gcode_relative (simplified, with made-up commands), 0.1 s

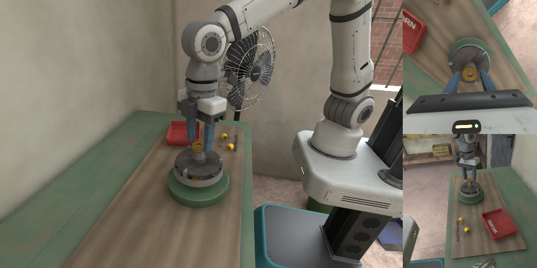R 503 322 151, 0 0 -100, -83 56 0, 48. Camera 416 734 413, 17 -85 -50, -98 -22 3

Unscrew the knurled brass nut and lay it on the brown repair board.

G91 G1 X0.0 Y0.0 Z-3.1 A0.0 B0.0 C-0.2 S47.8
